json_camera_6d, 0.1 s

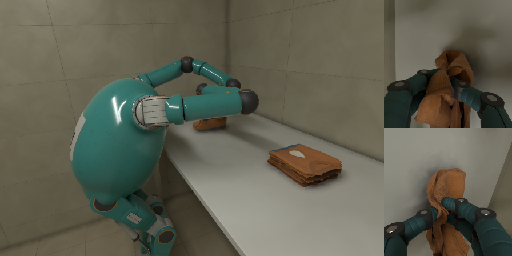R 59 -70 1292, 2 47 88, -42 -80 43, 0, tips 0 -17 143, 12 -1 145, -12 -2 146. L 189 -96 1348, -10 50 86, 38 82 -44, 2, tips 0 5 144, 12 -14 147, -12 -15 145. Base. Camera 490, -5 -94 -34
{"right": {"position": [0.059, -0.070, 1.292], "rotation": [-0.909, 0.375, -0.181, -0.416, -0.799, 0.433], "gripper": 0.000, "thumb": [0.000, -0.017, 0.143], "index": [0.012, -0.001, 0.145], "middle": [-0.012, -0.002, 0.146]}, "left": {"position": [0.189, -0.096, 1.348], "rotation": [0.920, -0.282, 0.273, 0.380, 0.816, -0.435], "gripper": 0.002, "thumb": [0.000, 0.005, 0.144], "index": [0.012, -0.014, 0.147], "middle": [-0.012, -0.015, 0.145]}, "base": [0.000, 0.000, 0.000]}

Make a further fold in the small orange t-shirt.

{"right": {"position": [0.065, -0.057, 1.284], "rotation": [-0.909, 0.376, -0.182, -0.417, -0.807, 0.418], "gripper": 0.000, "thumb": [0.000, 0.003, 0.134], "index": [0.012, -0.016, 0.135], "middle": [-0.012, -0.019, 0.135]}, "left": {"position": [0.195, -0.083, 1.340], "rotation": [0.921, -0.279, 0.272, 0.374, 0.828, -0.418], "gripper": 0.000, "thumb": [0.000, -0.016, 0.131], "index": [0.012, 0.008, 0.137], "middle": [-0.012, 0.002, 0.138]}, "base": [0.000, 0.000, 0.000]}
